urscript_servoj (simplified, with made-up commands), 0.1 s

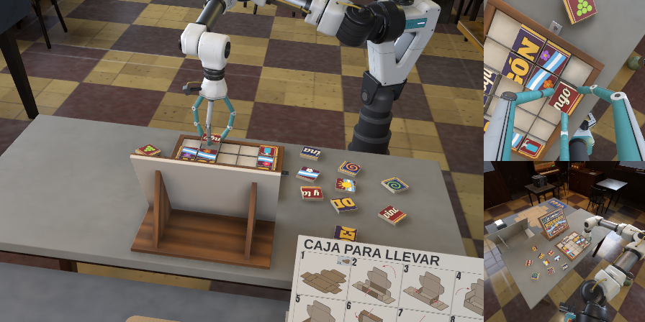R joints 72 133 -88 93 -76 74 -10, 110 -715 40, 0 -1 -100, -85 52 0, 55, tips 0 -30 198, 31 18 199, -31 18 199. Torso joints 283. Base. Camera 1506 -1296 936, -75 37 -54, 41 91 6
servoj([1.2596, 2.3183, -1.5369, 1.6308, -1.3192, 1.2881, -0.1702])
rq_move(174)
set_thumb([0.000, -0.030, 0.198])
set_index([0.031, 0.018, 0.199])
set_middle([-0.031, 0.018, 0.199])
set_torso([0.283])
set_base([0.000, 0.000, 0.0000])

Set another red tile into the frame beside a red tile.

servoj([1.2612, 2.3054, -1.5498, 1.6243, -1.3222, 1.2756, -0.1668])
rq_move(197)
set_thumb([0.000, -0.028, 0.198])
set_index([0.013, 0.015, 0.195])
set_middle([-0.013, 0.015, 0.195])
set_base([0.000, 0.000, 0.0002])
